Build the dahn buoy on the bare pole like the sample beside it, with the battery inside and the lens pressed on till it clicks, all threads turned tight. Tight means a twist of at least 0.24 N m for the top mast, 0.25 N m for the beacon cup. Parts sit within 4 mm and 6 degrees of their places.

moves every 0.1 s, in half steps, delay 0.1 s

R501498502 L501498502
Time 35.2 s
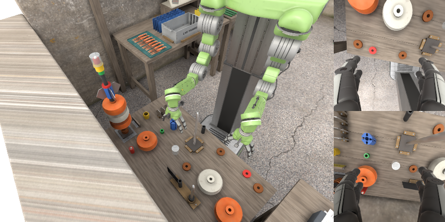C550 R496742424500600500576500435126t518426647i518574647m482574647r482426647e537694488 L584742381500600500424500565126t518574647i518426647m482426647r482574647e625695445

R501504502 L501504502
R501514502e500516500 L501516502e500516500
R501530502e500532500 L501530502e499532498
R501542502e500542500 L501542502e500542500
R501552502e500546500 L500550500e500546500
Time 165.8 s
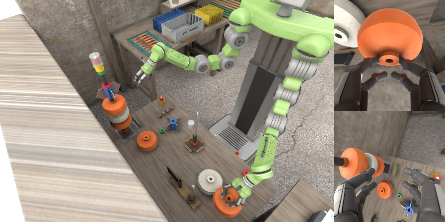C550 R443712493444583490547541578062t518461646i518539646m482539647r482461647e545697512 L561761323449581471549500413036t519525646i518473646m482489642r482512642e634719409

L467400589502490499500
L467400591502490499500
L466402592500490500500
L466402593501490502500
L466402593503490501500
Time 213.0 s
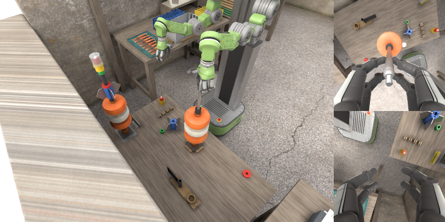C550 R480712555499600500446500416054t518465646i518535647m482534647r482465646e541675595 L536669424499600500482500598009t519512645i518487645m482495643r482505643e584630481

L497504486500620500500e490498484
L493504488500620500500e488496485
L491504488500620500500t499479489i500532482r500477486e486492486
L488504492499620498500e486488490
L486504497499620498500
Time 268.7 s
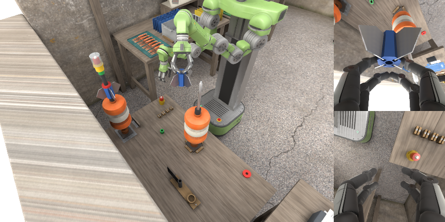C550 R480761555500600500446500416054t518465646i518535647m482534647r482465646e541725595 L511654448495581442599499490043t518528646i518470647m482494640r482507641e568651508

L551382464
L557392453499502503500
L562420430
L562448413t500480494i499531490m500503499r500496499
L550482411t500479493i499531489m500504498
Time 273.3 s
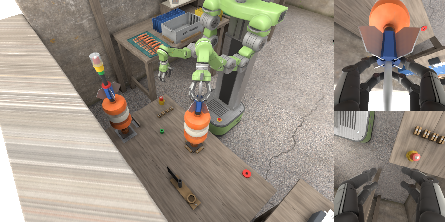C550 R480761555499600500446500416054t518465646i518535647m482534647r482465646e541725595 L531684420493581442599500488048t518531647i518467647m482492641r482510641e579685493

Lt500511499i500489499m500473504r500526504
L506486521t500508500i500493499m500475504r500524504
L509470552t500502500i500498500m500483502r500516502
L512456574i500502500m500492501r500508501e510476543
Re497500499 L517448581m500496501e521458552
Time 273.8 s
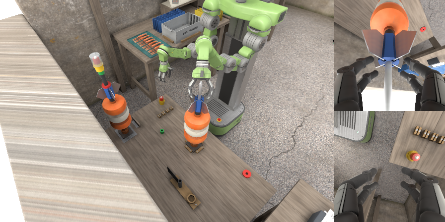C550 R480761555500600500446500416054t518465646i518535647m482534647r482465646e541725595 L532680427492581442599500487067t518541647i518458647m482463646r482537646e580683499

L531440565500500500500r500502500
L549430535
L569426496r500501500
L587430457502502499500
L596454431
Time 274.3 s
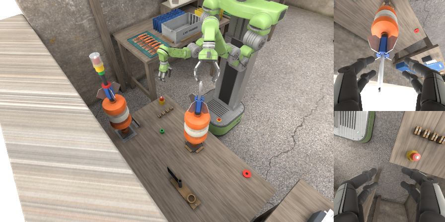C550 R480761555500600500446500416054t518465646i518535647m482534647r482465646e541725595 L544662436492581442599500487065t518540647i518459647m482460647r482539646e589669502

L597490415
L591528411e545528449
L580560415e546548462
L568582424498502501500
L560596431
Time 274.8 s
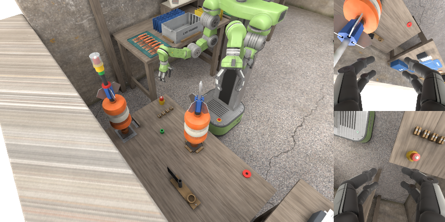C550 R480761555500600500446500416054t518465646i518535647m482534647r482465646e541725595 L567668413491581443599500486065t518540647i518459647m482460647r482540646e602677491

L556604439
L553610442499502498500
L550612445
L548616450
L545616454
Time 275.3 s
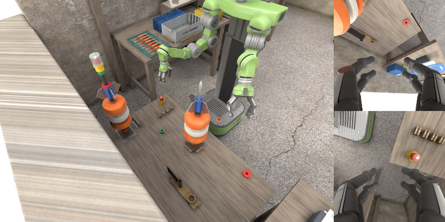C550 R480761555500600500446500416054t518465646i518535647m482534647r482465646e541725595 L582697396491581442599500484065t518540647i518459647m482460647r482540646e611699486

L543618454498502501500
L543618454
L542620457
L540620460
L539620460500502500500
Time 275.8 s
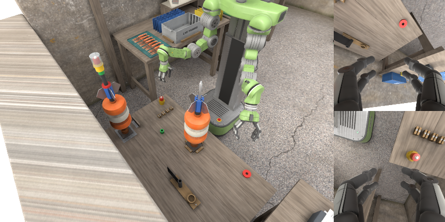C550 R480761555499600500446500416054t518465646i518535647m482534647r482465646e541725595 L593730383490581442599500483065t518540647i518459647m482460647r482540646e619716486

L537620461
L535622462498502501500
L536624463
L534622466
L531624467
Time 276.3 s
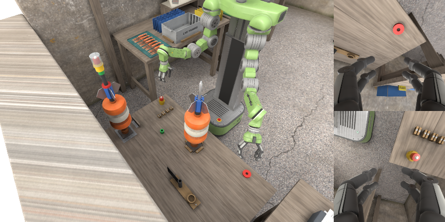C550 R480761555499600500446500416054t518465646i518535647m482534647r482465646e541725595 L603764372489581443598500482065t518540647i518459647m482460647r482540646e624725483

L528626471498502501500
L521620477
L515608484
L507574491
L504532499
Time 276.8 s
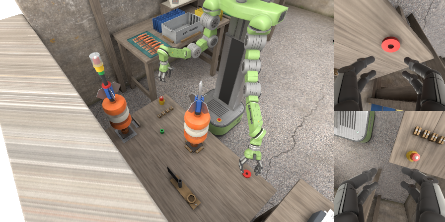C550 R480761555499600500446500416054t518465646i518535647m482534647r482465646e541725595 L610796365488581443598500481065t518540647i518459647m482460647r482540646e626727476

hold
hold
hold
hold
hold
L496494501
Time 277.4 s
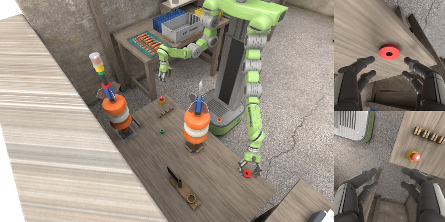C550 R480761555499600500446500416054t518465646i518535647m482534647r482465646e541725595 L610798365488581442598500481065t518540647i518459647m482460647r482540646e626727475

L496492500
hold
L499498503
hold
hold
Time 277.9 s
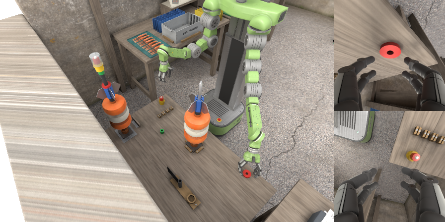C550 R480761555499600500446500416054t518465646i518535647m482534647r482465646e541725595 L609798365488581442598500481065t518540647i518459647m482460647r482540646e625726475

L501510504499506498500t500494500i500506500m500505500r500495500
L501524504499510498500t500490500i500511500
L501526504t500495500i500505500m500505500r500495500
L501518502t500495500i500505500m500505500r500495500
Li500503500m500505500r500495500
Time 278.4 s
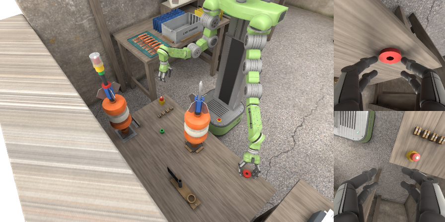C550 R480761555499600500446500416054t518465646i518535647m482534647r482465646e541725595 L609803365486581443597500476050t518533647i518467646m482465647r482535646e626725473

L500506506i500503500m500503500r500498500
Lt500495499i500508499m500507499r500494499
Lt500491498i500513498m500511498r500489498
hold
Lt500491498i500513498m500507498r500493499
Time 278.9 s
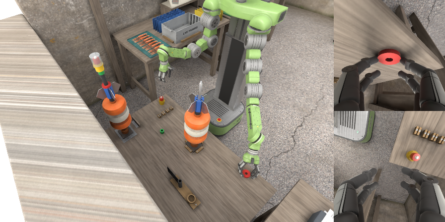C550 R480761555499600500446500416054t518465646i518535647m482534647r482465646e541725595 L609803365486581442597500477045t518530647i518468646m482473646r482527646e626725473

L502500506t500494499i500510499m500499500r500501500
L498476507t500496499i500508499m500496501r500504501
L490444508i500507499m500495501r500505501
L474404512499502498500t500497499i500506499m500496501r500504501
L459382522i500505500m500497501r500503501
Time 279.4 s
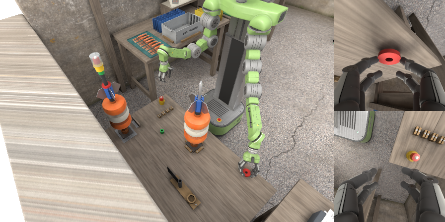C550 R480761554499600500446500416054t518465646i518535647m482534647r482465646e541725595 L608798365486581443597500477045t518530647i518469647m482476646r482525645e625727476

L450372525500502500500t500497500r500503501
L450370525500502500500m500498500
L447370524500504500500i500504499
L448374526
L448372526m500499500r500501500e475464494
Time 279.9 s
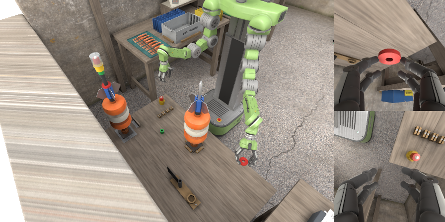C550 R480761555499600500446500416054t518465646i518535647m482534647r482465646e541725595 L594762372485581442597499474046t518530647i518469647m482472646r482528647e620722483

L446370526502504499500
L444370527
L444372527501504502500
L445372529501504502500
L445372529m500499500
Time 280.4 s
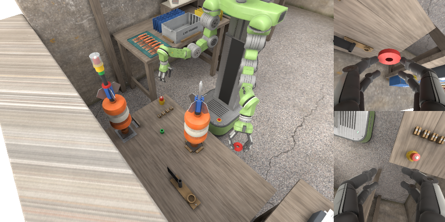C550 R480761555499600500446500416054t518465646i518535647m482534647r482465646e541725595 L580728379484581443596499471046t518530647i518468647m482472646r482529647e612708481

L445372531500502500500
L443374532500504500500
L442376534
L443378536502504499500
L443378536
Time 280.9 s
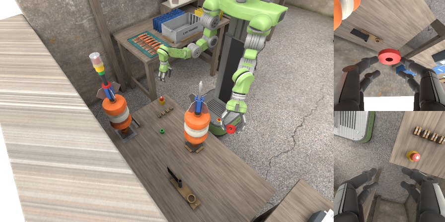C550 R480761555499600500446500416054t518465646i518535647m482534647r482465646e541725595 L564695387482581444595499469046t518530647i518468647m482471646r482529647e602686479

L442378539500504500500e460410500
L441380543
L440382546
L438388551500504500500
L435390556
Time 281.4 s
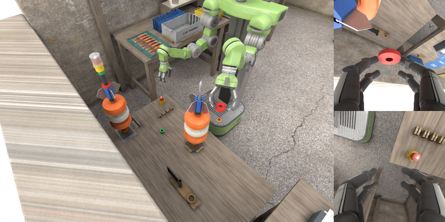C550 R480761555499600500446500416054t518465646i518535647m482534647r482465646e541725595 L550666396481581445594499467046t518530647i518468647m482471646r482529647e594665480

Re497502499 L434402569e457424527
L436420581498502501500
L448462583498504501500e461492533
Re497500497 L464498575e471524530
L482510545
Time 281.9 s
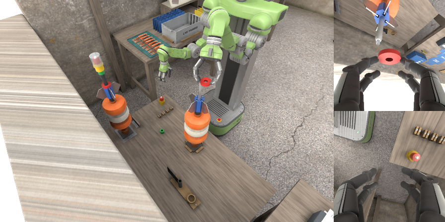C550 R480761555499600500446500416054t518465646i518535647m482534647r482465646e541725595 L532645417480581445593498464046t518530647i518468647m482471646r482529647e582650490

hold
L504502500
hold
hold
L503504501501500502500
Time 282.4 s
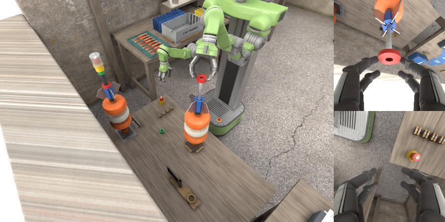C550 R480761555499600500446500416054t518465646i518535647m482534647r482465646e541725595 L530646420480581445593499464046t518530647i518468647m482471646r482529647e582651491

L503512501501500504500
L503518501
L503524501
L503530501
L503536501
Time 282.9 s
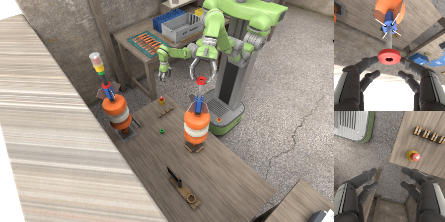C550 R480761555500600500446500416054t518465646i518535647m482534647r482465646e541725595 L530651420478581446593501464046t518530647i518468647m482471646r482529647e583657491

L503552501
L503570501
L503586501
L503592501
L503576501
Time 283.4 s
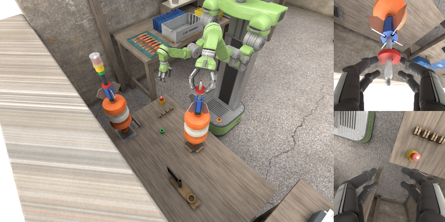C550 R480761555500600500446500416054t518465646i518535647m482534647r482465646e541725595 L530669420478581445593501464046t518530647i518468647m482471646r482529647e584675492

L501550502
L503524503
hold
hold
hold
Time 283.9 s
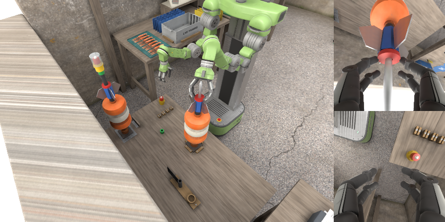C550 R480761555500600500446500416054t518465646i518535647m482534647r482465646e541725595 L530679420478581445593500464046t518530647i518468647m482471646r482529647e584681493

hold
hold
L505498502
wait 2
Lt500499499
hold
L503500501t500499500i500504500
L503502501t500499500i500501500
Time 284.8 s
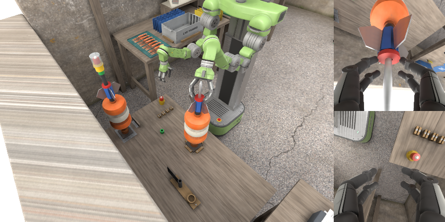C550 R480761555500600500446500416054t518465646i518535647m482534647r482465646e541725595 L530679420478581446593501464046t518529646i518468647m482471646r482529647e585681493

L503504501t500500501i500499500
Lt500501500i500499500m500498500r500502500
Lt500503500i500498500m500497500r500503500
Lt500503500i500498500m500496500r500504500
Lt500507500i500495500m500494500r500506500
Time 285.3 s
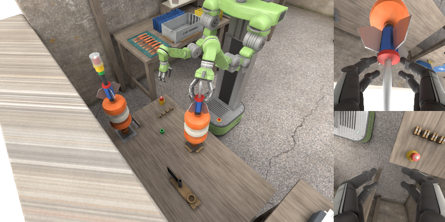C550 R480761555500600500446500416054t518465646i518535647m482534647r482465646e541725595 L531680420478581446593500464049t518531647i518466647m482469646r482531647e585682493

L503496503t500508500i500494500m500493500r500507500
L505494507i500496499r500506500
L512484526i500499499
L519472546t500500499
L523466556
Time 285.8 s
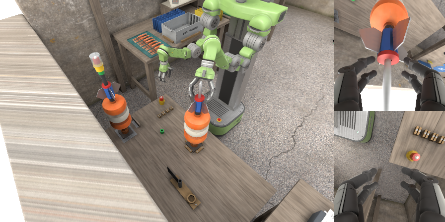C550 R480761555500600500446500416054t518465646i518535647m482534647r482465646e541725595 L532677423478581445593501464063t518540647i518461646m482462646r482539647e586681496

L521470552
L514482531
L506494511
hold
hold
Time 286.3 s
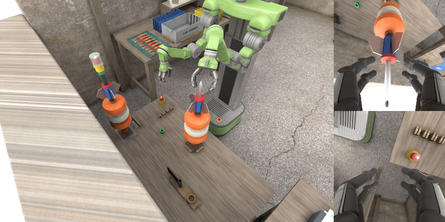C550 R480761555500600500446500416054t518465646i518535647m482534647r482465646e541725595 L535673432478581445593501464062t518539646i518461646m482462646r482539647e587680499

L516464513500496500500t500497500i500503500m500503500r500497500
L530430523498494501500t500492500i500508500m500508500r500492500
L550414514498492501500t500499500i500502500m500502500r500498500
L566420493500490500500t500496500i500507500m500507500r500493499
L578450458502488499500i500502500m500502500r500498500
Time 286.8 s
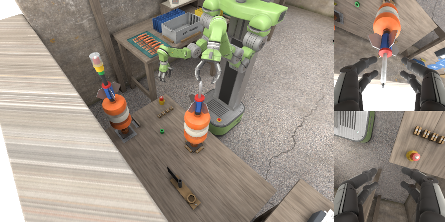C550 R480761555500600500446500416054t518465646i518535647m482534647r482465646e541725595 L543659434481580444595500468053t518535646i518465646m482466646r482534647e591667501

L585490430500488500500t500496500i500505500m500505500r500495500
L578538422500488500500t500496500i500504500m500504500r500496500
L562574430500488500500t500496500i500504500r500496500
L545598447500486500500t500498500i500504500m500504500r500496500
L532610465498486501500t500494499i500509498m500509498r500491498
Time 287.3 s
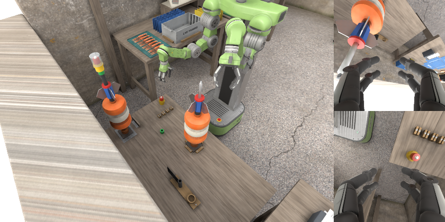C550 R480761555500600500446500416054t518465646i518535647m482534647r482465646e541725595 L562666416487581443598501479041t518529646i518471646m482472646r482528646e599676492

L521618477497488499500t501500500i500501500m500501500r500499500
L516618481499490498500t500496499i500505499m500505499r500495499
L512608485500490500500t500502501i500496501m500496501r500504501
L508588488500492500500t500501501i500497501
L505550496
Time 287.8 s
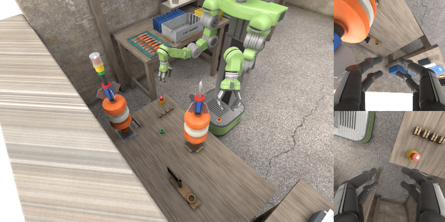C550 R480761555500600500446500416054t518465646i518535647m482534647r482465646e541725595 L567696410493581441599501489035t518526646i518475646m482476646r482524646e603699494

hold
Le493504492
L501496502
hold
hold
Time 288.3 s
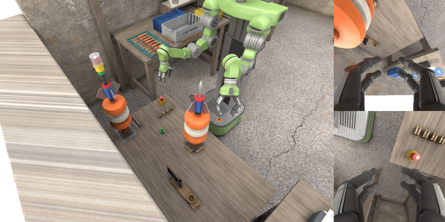C550 R480761555499600500446500416054t518465646i518535647m482534647r482465646e541725595 L567700409494581441600500490038t519527647i518473647m482473646r482527646e603701494

B504504500
B512512500
B522521499
B530529499
B536536500
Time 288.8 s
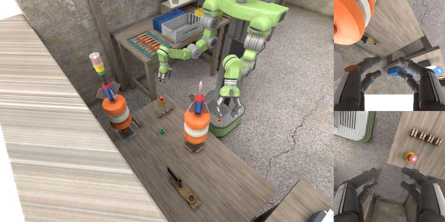C550 R479761547499600500446499416054t518465646i518535647m482534647r482465646e539725584 L566699402494580441599500490038t519527647i518473647m482473646r482527646e601701482

B541541500
B544544499
B546545499
B545545499
B544543499
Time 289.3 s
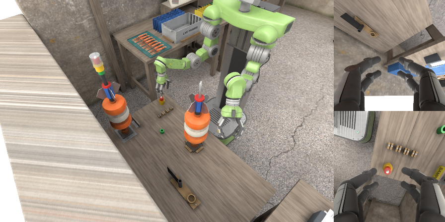C550 R476761517500600500446500416054t518465646i518535647m482534647r482465646e536725557 L562700372494581441599500490038t519527647i518473647m482473646r482527646e599701456

B541540499
B536535500
B528529500
B521521500
B512512500
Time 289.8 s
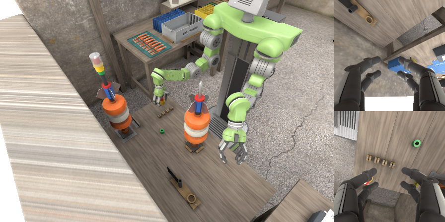C550 R473761487500600501446500416054t518465646i518535647m482534647r482465646e533725526 L559701340494581442599500490038t519527647i518473647m482473646r482527646e595701425

hold
hold
hold
hold
hold
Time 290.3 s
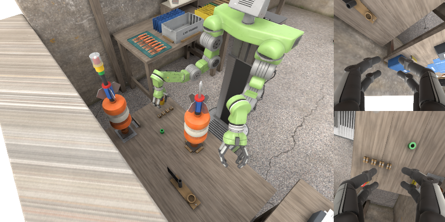C550 R472761485499600500446500416054t518465646i518535647m482534647r482465646e533725525 L559700340494581441599500489038t519527647i518473647m482473646r482527646e595701423

hold
hold
hold
L480524509500516500500
L456556514500534500500
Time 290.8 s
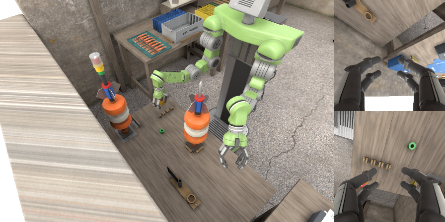C550 R472761485499600500446500416054t518465646i518535647m482534647r482465646e533725525 L558701339493581441599500488038t519527647i518473647m482473646r482527646e595702424

L444580514500550500500
L436592513500560500500
L432598512500564500500
L430598513501568502500
L430598513501570502500
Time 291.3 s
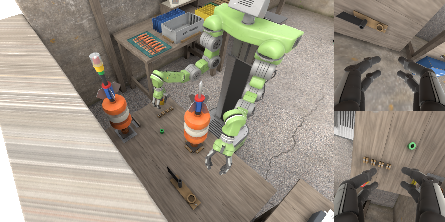C550 R472761485500600500446500416054t518465646i518535647m482534647r482465646e533725525 L540724342466581452581500441038t519527647i518473647m482473646r482527646e598717426

L428598514501570502500
L426594512501568502500
L426594512499568503500
L426594512499564503500
L425594515500560500500
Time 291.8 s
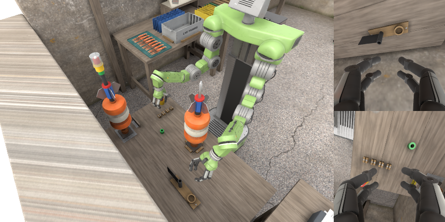C550 R472761485499600500446500416054t518465646i518535647m482534647r482465646e533725525 L520751346444581483530500405038t519527647i518473647m482473646r482527646e594721419

L425592515500550500500
L428590514499536503500
L443582513498520501500
L459566511
L479536508498500501500
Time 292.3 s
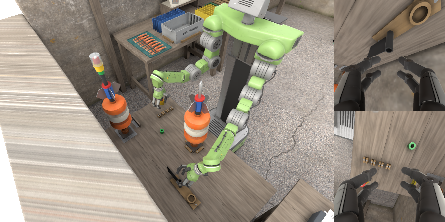C550 R472761485499600500446500416054t518465646i518535647m482534647r482465646e533725525 L501775350442581503496501400038t519527647i518473647m482473646r482527646e583716410

hold
hold
hold
L503514501500498500500t500497500i500503500m500502500r500498500
L502530499t500492500i500508500m500508500r500492500
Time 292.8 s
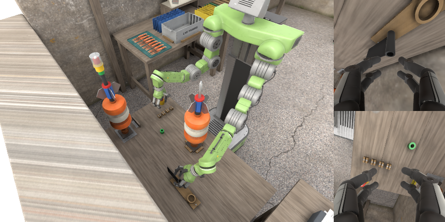C550 R472761485499600500446500416054t518465646i518535647m482534647r482465646e533725525 L500779350441581502497500400038t519527647i518473647m482473646r482527646e582716411

L502530499t500488500i500512500m500511500r500489500
L503518501t500497499i500504499m500504499r500496499
L503510503t500488496i500517494m500517494r500483494
L501502504t500479490i500530485m500528486r500472486
Lt500473487i500537480m500534481r500466481
